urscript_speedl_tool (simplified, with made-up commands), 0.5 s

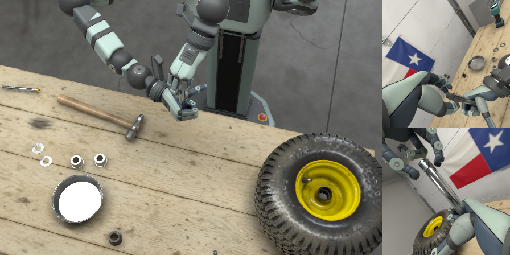R 17 973 596, 100 5 -1, -1 2 -100, 46, tips 6 -25 96, 17 34 55, 5 34 54, -8 29 52. L -39 868 598, -3 100 -2, 58 3 82, 29, tips 13 -18 104, 20 -58 106, 5 -60 105, -8 -34 55. Camera 1271, -2 88 48, 100 2 0

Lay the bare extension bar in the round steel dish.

right: speedl(in_tool([0.000, 0.000, 0.000, 0.00, 0.00, 0.00]), a=5)
right: rq_move(106)
right: set_thumb([0.000, 0.000, 0.000])
right: set_index([0.000, 0.000, 0.000])
right: set_middle([0.000, 0.000, 0.000])
right: set_ring([0.000, 0.000, 0.000])
left: speedl(in_tool([0.000, 0.001, 0.019, 0.00, 0.00, 0.00]), a=5)
left: rq_move(222)
left: set_thumb([0.000, -0.011, 0.000])
left: set_index([0.000, 0.021, 0.000])
left: set_middle([0.000, 0.017, 0.000])
left: set_ring([0.000, 0.000, 0.000])
